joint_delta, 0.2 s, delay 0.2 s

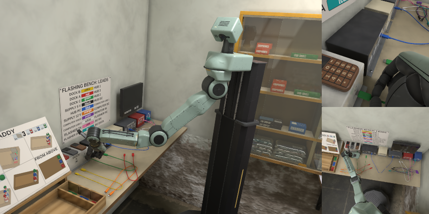R joints 20 40 58 -34 -97 131, 666 -349 34, 36 -23 -90, -81 -56 -18, 0, tips 22 45 129, 26 63 131, 8 54 76, -14 52 68. Torso joints 604. Base. Camera 945 953 817, -47 -82 -31, -88 47 7

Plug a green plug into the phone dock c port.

R504511479501511503501t501510495i501491494m500500500r500500500 B500500500
